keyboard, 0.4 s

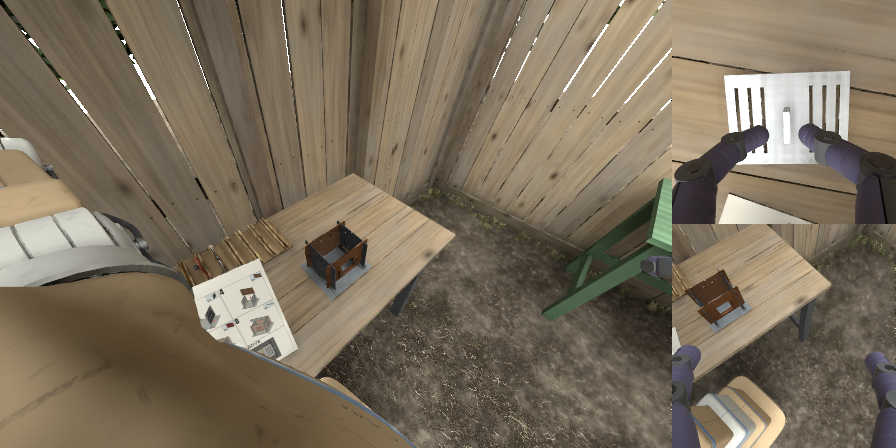R 342 159 103, -9 73 68, 100 8 5, 126, tips 0 -74 146, 0 74 147. L -595 649 248, -18 98 8, 59 4 81, 23, tips 0 20 146, 0 -20 147. Base. Head 36 46. Camera 713, 0 72 69, 100 0 0

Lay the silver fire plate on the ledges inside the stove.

R> d1 L> d1 f4
